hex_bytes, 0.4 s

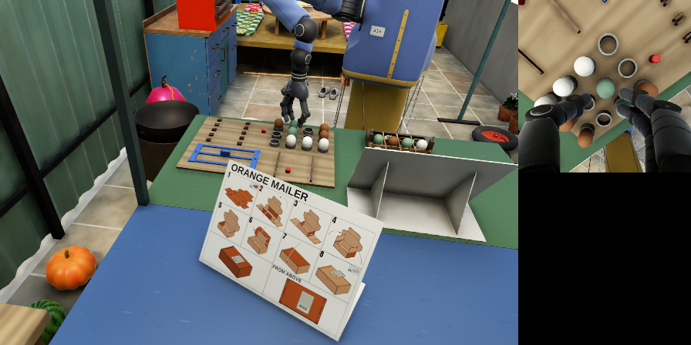R 174 682 1333, 1 100 -1, -57 1 82, 45, tips 0 -34 177, 15 33 179, -15 33 178. Base. Camera 1604, 2 59 81, 100 -3 0

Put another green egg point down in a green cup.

80880D925800800800B4A800800800800800800800800800800800800
